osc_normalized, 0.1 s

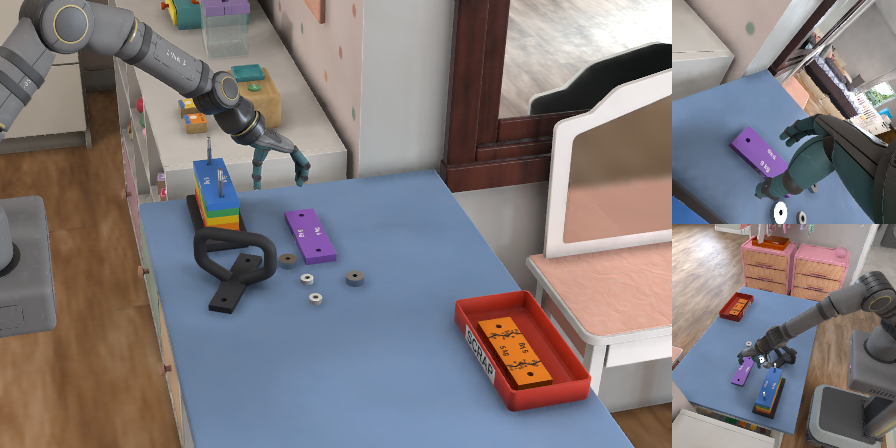R 581 212 112, 0 0 -100, 100 0 0, 63, tips 13 2 105, 20 77 106, 6 77 106. Base. Camera 209 -1489 1081, 23 82 -52, 96 -26 2

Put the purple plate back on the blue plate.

[0.039, -0.023, -0.057, 0.000, 0.000, 0.000, -0.68, 0.000, 0.000, 0.000, 0.000, 0.000, 0.000, 0.000, 0.000, 0.000, 0.000, 0.000, 0.000]
